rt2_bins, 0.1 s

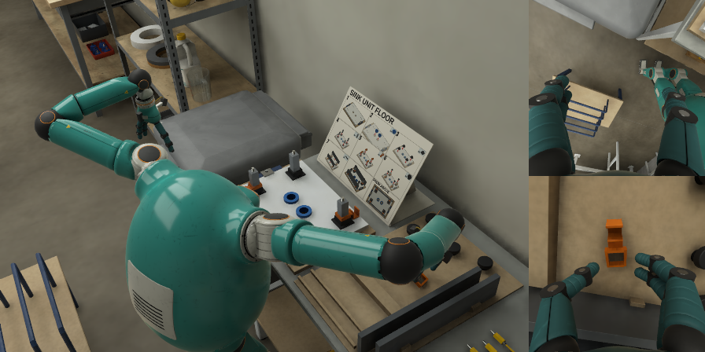R 353 -485 920, 4 22 -97, 99 -11 2, 50, tips 0 -34 145, 12 33 146, -12 33 146. L 221 454 1075, 0 0 -100, 0 -100 0, 126, tips 0 75 145, 12 -74 147, -12 -74 147. Base. Camera -642 -896 2158, 55 54 -64, 64 -76 -9

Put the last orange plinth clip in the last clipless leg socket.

0 128 129 120 128 128 128 153 128 128 128 128 128 128 128 128 128 128 128 128 128 128 128 0 128 128 128 128 128 128 128 128 128 128 128 128
